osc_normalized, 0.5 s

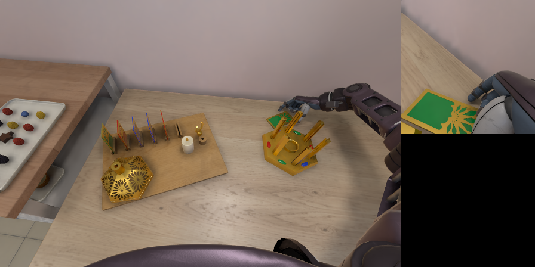R 543 -330 12, -20 46 -86, 91 41 1, 43, tips 13 1 104, 13 77 106, 5 37 62, -8 34 56, -18 33 50. Base. Head 0 56. Camera 122 -3 517, 56 0 -83, 0 -100 0

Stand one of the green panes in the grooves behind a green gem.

[0.000, 0.000, 0.000, 0.000, 0.000, 0.000, 0.52, 0.001, 0.055, -0.005, 0.001, -0.058, -0.001, 0.000, 0.000, 0.000, 0.000, 0.000, 0.000, 0.000, 0.000, 0.000, 0.000, 0.000, 0.000, 0.000, 0.000]
